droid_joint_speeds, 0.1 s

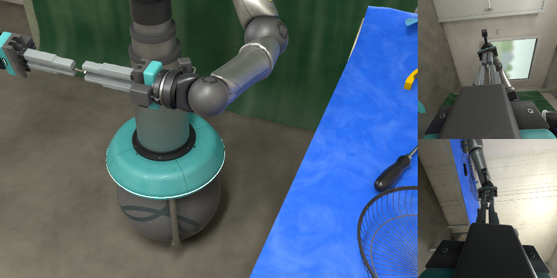R joints 65 44 -87 91 -3 44 -9, 418 43 210, -1 100 0, 20 0 98, 6. L joints 25 35 -14 85 126 -81 14, 417 90 210, 1 -100 -1, 2 -1 100, 13. Torso joints 188. Camera 1119 605 823, -68 -28 -68, -36 93 -2

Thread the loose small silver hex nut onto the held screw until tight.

[-0.31, 0.00, 0.48, 0.07, -0.56, -0.03, -1.71, 1.00, 0.08, 0.27, -0.33, 0.04, 0.33, 0.20, 2.08, 0.83, 0.002]
